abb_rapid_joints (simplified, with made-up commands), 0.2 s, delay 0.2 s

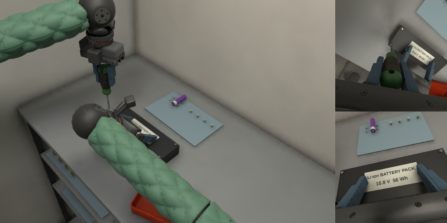R joints 38 20 -58 97 -8 -99 85, 826 -86 56, 61 -44 -65, -59 -81 0, 100. L joints 66 21 -67 83 65 -100 40, 873 22 193, 0 1 -100, -25 -97 -1, 32. Torso joints 843. Base. Camera 208 -237 698, 74 8 -67, 14 -99 4
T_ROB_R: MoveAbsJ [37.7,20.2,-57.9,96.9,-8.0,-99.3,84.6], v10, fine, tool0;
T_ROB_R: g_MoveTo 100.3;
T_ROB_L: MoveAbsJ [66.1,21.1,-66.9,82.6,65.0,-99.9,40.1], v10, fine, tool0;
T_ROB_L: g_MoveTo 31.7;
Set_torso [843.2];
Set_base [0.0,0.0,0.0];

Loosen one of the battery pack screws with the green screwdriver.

T_ROB_R: MoveAbsJ [37.5,20.2,-57.9,96.6,-7.7,-98.9,84.7], v20, fine, tool0;
T_ROB_L: MoveAbsJ [61.8,19.1,-59.9,82.5,59.7,-104.1,91.4], v150, fine, tool0;
T_ROB_L: g_MoveTo 0.2;
